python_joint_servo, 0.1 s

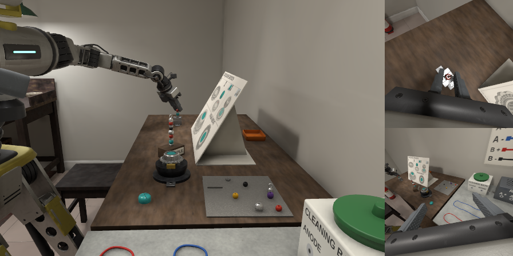R joints -11 47 61 129 -69 88 -28, 321 -336 313, 66 65 -38, 73 -68 9, 110. L joints 106 100 -120 84 -116 49 46, 362 697 81, 37 42 -83, 75 -66 0, 24. Torso joints 392. Base. Camera 544 -606 346, -8 96 -27, 100 8 0
right.servo_j([-0.188, 0.814, 1.067, 2.253, -1.199, 1.544, -0.493])
right.gripper.move(0.110)
left.servo_j([1.848, 1.742, -2.097, 1.467, -2.023, 0.847, 0.801])
left.gripper.move(0.024)
torso.move(0.392)
base.move(0.000, 0.000, 0.000)

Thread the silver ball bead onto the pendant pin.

right.servo_j([-0.188, 0.813, 1.068, 2.253, -1.198, 1.545, -0.494])
left.servo_j([1.864, 1.764, -2.023, 1.494, -2.019, 0.928, 0.762])
